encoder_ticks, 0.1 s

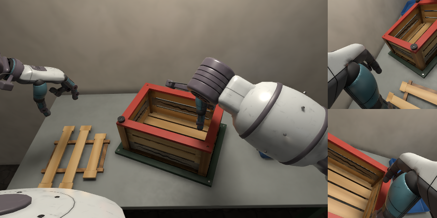R joints 132 47 -74 122 68 -97 74, 689 -117 250, -1 0 -100, 100 -7 -1, 58, tips 22 2 153, 22 106 155, 8 54 93. L joints 50 99 11 130 99 -69 23, 550 359 281, 0 1 -100, -93 36 1, 58, tips 22 -2 153, 22 -106 154, 8 -54 93. Torso joints 278. Base. Camera 191 -175 764, 65 27 -71, 36 -93 -3
3546,2579,1212,3435,2820,939,2895,58,22,2,153,22,106,155,8,54,93,2613,3171,2178,3529,3175,1261,2307,58,22,-2,153,22,-106,154,8,-54,93,278,0,0,2048

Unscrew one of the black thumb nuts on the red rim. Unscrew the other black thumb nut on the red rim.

3538,2573,1202,3397,2794,944,2896,45,22,11,153,23,96,141,8,54,94,2485,3230,2243,3502,3292,1371,2114,44,22,-12,152,23,-96,140,8,-55,94,279,0,0,2048
